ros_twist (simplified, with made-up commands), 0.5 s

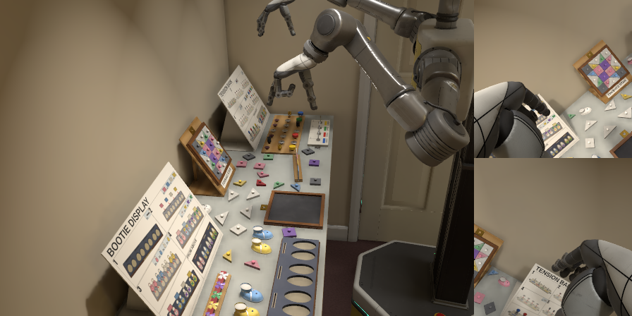R 625 -10 518, 0 0 -100, 100 0 0, 104, tips 9 -10 133, 25 112 135, 7 113 135, -11 113 131. L 447 506 449, 0 0 -100, -100 0 0, 74, tips 9 10 133, 17 -112 134, 7 -47 81, -10 -43 72. Camera 195 1583 880, 32 -82 -47, -94 -33 -6

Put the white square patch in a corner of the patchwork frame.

right_twist: {linear: {x: 0.001, y: 0.000, z: 0.000}, angular: {x: 0.00, y: -0.10, z: 0.00}}
right_gripper: {position: 0.104}
right_thumb: {thumb_x: 0.000, thumb_y: 0.000, thumb_z: 0.000}
right_index: {index_x: 0.000, index_y: 0.000, index_z: 0.000}
right_middle: {middle_x: 0.000, middle_y: 0.000, middle_z: 0.000}
right_ring: {ring_x: 0.000, ring_y: 0.000, ring_z: 0.000}
left_twist: {linear: {x: 0.044, y: 0.005, z: -0.098}, angular: {x: 0.00, y: -0.02, z: -0.29}}
left_gripper: {position: 0.049}
left_thumb: {thumb_x: 0.005, thumb_y: -0.032, thumb_z: 0.002}
left_index: {index_x: -0.002, index_y: 0.040, index_z: -0.003}
left_middle: {middle_x: 0.000, middle_y: 0.000, middle_z: 0.000}
left_ring: {ring_x: 0.000, ring_y: 0.000, ring_z: 0.000}
